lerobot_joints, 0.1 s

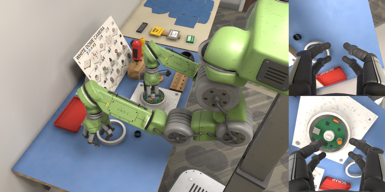R joints -25 -14 53 73 121 147 12, 430 -30 127, -1 0 -100, -69 72 1, 56, tips 18 -36 147, 18 36 147, -18 36 147, -18 -36 147. L joints 20 -29 83 56 55 -141 -70, 435 326 169, 0 0 -100, 26 97 0, 27, tips 19 22 147, 18 -22 146, -18 -21 146, -18 22 147. Torso joints 833. Base. Camera -39 723 1042, 38 -57 -72, -82 -57 2
{"right_j1.pos": -25.4, "right_j2.pos": -14.4, "right_j3.pos": 53.3, "right_j4.pos": 73.1, "right_j5.pos": 120.8, "right_j6.pos": 147.3, "right_j7.pos": 11.9, "right_grip.pos": 45, "right_thumb_x.pos": 18.4, "right_thumb_y.pos": -36.3, "right_thumb_z.pos": 146.6, "right_index_x.pos": 18.4, "right_index_y.pos": 36.1, "right_index_z.pos": 147.0, "right_middle_x.pos": -18.4, "right_middle_y.pos": 36.2, "right_middle_z.pos": 146.9, "right_ring_x.pos": -18.4, "right_ring_y.pos": -36.0, "right_ring_z.pos": 146.7, "left_j1.pos": 20.1, "left_j2.pos": -29.1, "left_j3.pos": 83.1, "left_j4.pos": 55.6, "left_j5.pos": 55.2, "left_j6.pos": -141.3, "left_j7.pos": -70.1, "left_grip.pos": 22, "left_thumb_x.pos": 18.7, "left_thumb_y.pos": 21.7, "left_thumb_z.pos": 146.7, "left_index_x.pos": 18.4, "left_index_y.pos": -21.7, "left_index_z.pos": 146.3, "left_middle_x.pos": -18.4, "left_middle_y.pos": -21.1, "left_middle_z.pos": 146.3, "left_ring_x.pos": -18.4, "left_ring_y.pos": 21.6, "left_ring_z.pos": 146.6, "t1.pos": 832.8, "forward.pos": 0.0, "left.pos": 0.0, "turn_left.pos": 0.0}

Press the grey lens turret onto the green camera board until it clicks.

{"right_j1.pos": -24.0, "right_j2.pos": -13.5, "right_j3.pos": 50.7, "right_j4.pos": 75.9, "right_j5.pos": 119.0, "right_j6.pos": 149.6, "right_j7.pos": 24.8, "right_grip.pos": 45, "right_thumb_x.pos": 18.4, "right_thumb_y.pos": -36.5, "right_thumb_z.pos": 146.6, "right_index_x.pos": 18.4, "right_index_y.pos": 36.4, "right_index_z.pos": 147.0, "right_middle_x.pos": -18.4, "right_middle_y.pos": 36.6, "right_middle_z.pos": 146.9, "right_ring_x.pos": -18.4, "right_ring_y.pos": -36.4, "right_ring_z.pos": 146.8, "left_j1.pos": 20.1, "left_j2.pos": -29.1, "left_j3.pos": 83.2, "left_j4.pos": 55.6, "left_j5.pos": 55.1, "left_j6.pos": -141.3, "left_j7.pos": -70.1, "left_grip.pos": 22, "left_thumb_x.pos": 18.7, "left_thumb_y.pos": 22.5, "left_thumb_z.pos": 146.4, "left_index_x.pos": 18.4, "left_index_y.pos": -21.6, "left_index_z.pos": 146.3, "left_middle_x.pos": -18.4, "left_middle_y.pos": -20.7, "left_middle_z.pos": 146.4, "left_ring_x.pos": -18.4, "left_ring_y.pos": 21.4, "left_ring_z.pos": 146.6, "t1.pos": 832.8, "forward.pos": 0.0, "left.pos": 0.2, "turn_left.pos": 0.0}
